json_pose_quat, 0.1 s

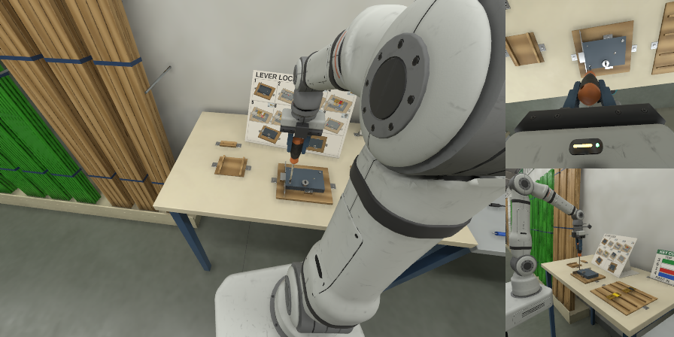R 432 -68 1082, 1 -1 -100, -34 -94 1, 33. Base. Camera 0 137 1506, 66 -11 -75, -16 -99 0
{"arm": {"position": [0.432, -0.068, 1.082], "rotation": [0.004, 0.985, -0.172, 0.005], "gripper": 0.033}, "base": [0.000, 0.000, 0.000]}

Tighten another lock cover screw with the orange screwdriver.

{"arm": {"position": [0.432, -0.071, 1.080], "rotation": [0.001, 0.905, -0.425, 0.004], "gripper": 0.023}}
